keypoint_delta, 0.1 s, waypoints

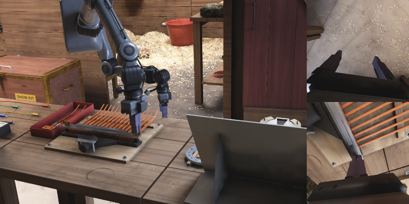R -101 633 1416, 0 100 0, 61 0 79, 3. L 7 862 2124, 0 100 0, -11 0 99, 94. Base. Camera 1561, -2 35 94, 100 6 0

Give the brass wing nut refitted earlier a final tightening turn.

R501500499485500483514499519 L501500500 B500500500
